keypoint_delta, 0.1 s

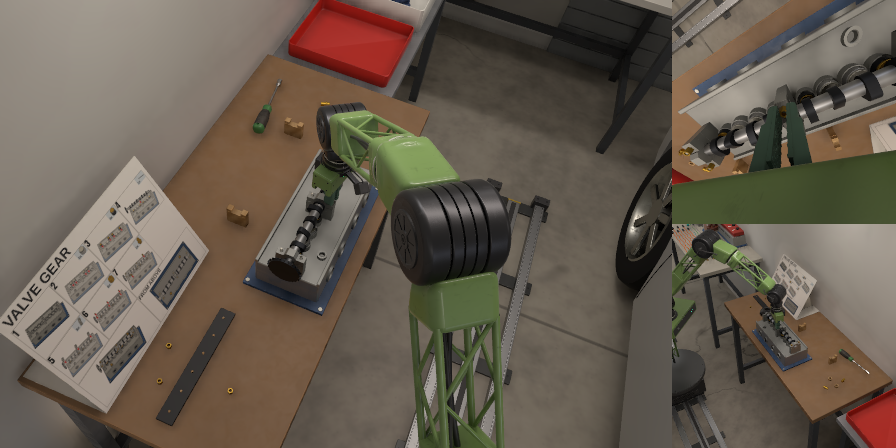R 101 1060 827, 0 100 0, -56 0 -83, 9. Base. Camera 1205, 9 81 58, 99 -11 0

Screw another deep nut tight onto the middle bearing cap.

R500499500500500488500500512 B500500500
